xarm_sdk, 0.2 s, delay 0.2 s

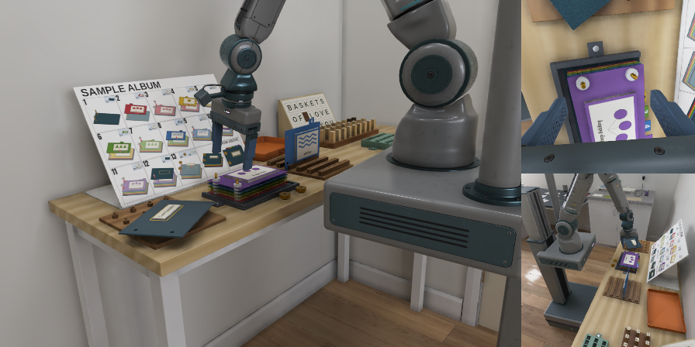R 453 130 106, 22 -4 -98, 97 -9 22, 92. Base. Camera -168 797 338, 60 -74 -29, -78 -62 -4
arm.set_servo_cartesian([452.6, 130.2, 106.3, 167.3, 0.8, 84.4])
arm.set_gripper_position(707)
base.move(0.0, 0.0, 0.0)

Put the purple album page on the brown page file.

arm.set_servo_cartesian([461.2, 82.1, 74.2, 179.4, 0.5, 85.2])
